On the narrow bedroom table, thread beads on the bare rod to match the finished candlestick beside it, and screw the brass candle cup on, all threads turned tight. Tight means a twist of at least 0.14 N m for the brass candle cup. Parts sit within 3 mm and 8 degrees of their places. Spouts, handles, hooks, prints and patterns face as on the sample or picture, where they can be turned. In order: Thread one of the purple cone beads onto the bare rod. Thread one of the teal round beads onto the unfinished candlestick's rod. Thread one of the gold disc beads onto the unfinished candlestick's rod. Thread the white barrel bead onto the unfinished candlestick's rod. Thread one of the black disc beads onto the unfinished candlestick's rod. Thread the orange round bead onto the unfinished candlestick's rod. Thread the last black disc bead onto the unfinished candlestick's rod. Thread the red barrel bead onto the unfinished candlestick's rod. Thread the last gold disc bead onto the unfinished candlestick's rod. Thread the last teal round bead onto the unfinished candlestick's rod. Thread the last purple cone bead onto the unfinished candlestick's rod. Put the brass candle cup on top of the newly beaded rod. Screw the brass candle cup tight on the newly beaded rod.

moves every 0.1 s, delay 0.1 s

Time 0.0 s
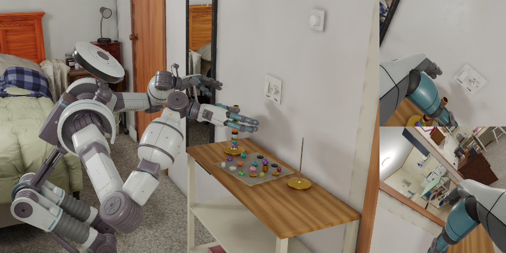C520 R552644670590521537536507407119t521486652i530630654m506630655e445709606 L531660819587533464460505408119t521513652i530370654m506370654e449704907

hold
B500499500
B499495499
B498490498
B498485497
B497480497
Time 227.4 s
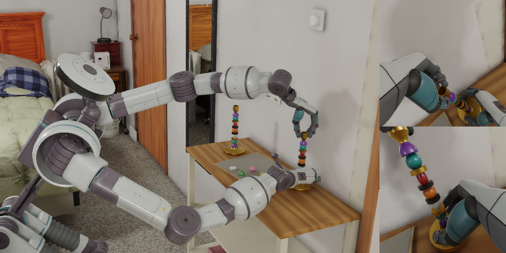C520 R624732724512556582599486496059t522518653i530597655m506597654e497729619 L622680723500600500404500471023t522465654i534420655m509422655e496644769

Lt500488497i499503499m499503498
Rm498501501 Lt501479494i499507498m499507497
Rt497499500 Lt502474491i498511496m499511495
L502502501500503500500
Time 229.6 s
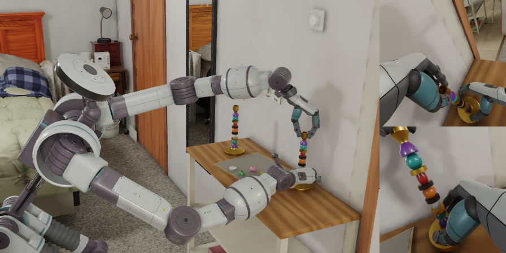C520 R624732724512556582599486495059t522518653i530597655m506599654e496729619 L623680724501600500403501523017t527460653i534419655m508426654e496651777

Lt488478491
Rt496499500
Rt496499499m499498501 L501501500500500500500
hold
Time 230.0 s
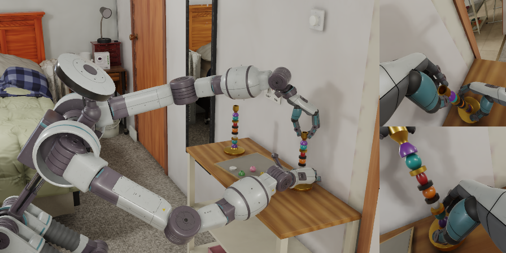C520 R624732724512556582599486495059t522519654i530597655m506599655e497729619 L623680724501600500403501523017t520460652i534419655m509425654e496651777

hold
Lt496479493
Rm499498500 Lt497485495i498511497m500505498
Lt499496499i500503499m500501499
Rm499497500 Lt500501500i500499500m500499500
hold
Lm500499500
Lt500501500i500499500m500499500
L502502500t500503500i500497500m500496500
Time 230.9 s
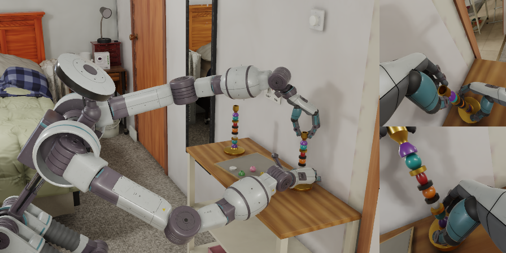C520 R624732724512556582599486495059t522518653i530597655m506599654e497729619 L623680724501600501403501523022t520462653i534417655m508424654e496650777

Lt500508500i500493500m500490500
Rm499496500 Li499495500m501488500
Lt501505500i499499499m501493500
Rt496500499 Lm500499500
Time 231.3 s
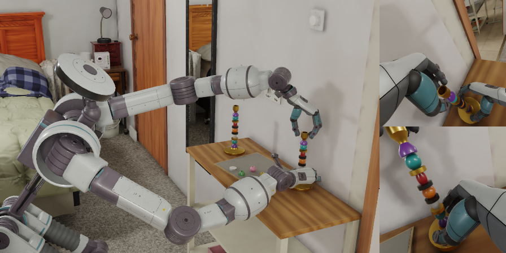C520 R624732724512556582599486495059t522518653i530597655m506599654e497729619 L623680724501600501403501523038t520470653i534412655m509412654e496651777

Li500502500
Rm499495500
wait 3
Rt495501500 L501488498500502501500t500503501i500497500m500497501
L500476496
